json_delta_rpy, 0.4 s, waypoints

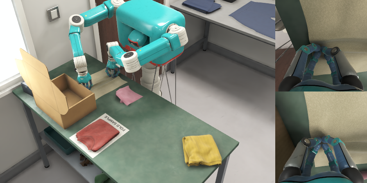R 490 -70 13, -6 -1 -100, -69 72 4, 5, tips 0 -9 124, 10 0 124, 0 10 124, -11 0 123. L 283 -62 14, 7 -2 -100, 72 69 4, 2, tips 0 6 123, 11 0 123, 0 -9 124, -19 0 124. Base. Camera 1237 1292 1257, -50 -58 -64, -74 67 -3

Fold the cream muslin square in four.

{"right": {"position": {"x": 3.0, "y": -0.7, "z": -2.7}, "rotation": {"roll": 0.2, "pitch": -0.2, "yaw": 0.0}, "grip": 0.00, "thumb": {"thumb_x": 0.0, "thumb_y": 2.8, "thumb_z": 0.0}, "index": {"index_x": -2.8, "index_y": 0.0, "index_z": -1.3}, "middle": {"middle_x": 0.0, "middle_y": -4.2, "middle_z": -0.8}, "ring": {"ring_x": 4.5, "ring_y": 0.0, "ring_z": -0.3}}, "left": {"position": {"x": -2.6, "y": 0.8, "z": -3.0}, "rotation": {"roll": 0.1, "pitch": -0.1, "yaw": -0.2}, "grip": 0.00, "thumb": {"thumb_x": 0.0, "thumb_y": -7.1, "thumb_z": 0.2}, "index": {"index_x": -6.9, "index_y": 0.0, "index_z": 0.2}, "middle": {"middle_x": 0.0, "middle_y": 10.4, "middle_z": 1.3}, "ring": {"ring_x": 3.0, "ring_y": 0.0, "ring_z": -1.0}}, "base": {"forward": 0.0, "left": 0.1, "turn_left": -0.1}}
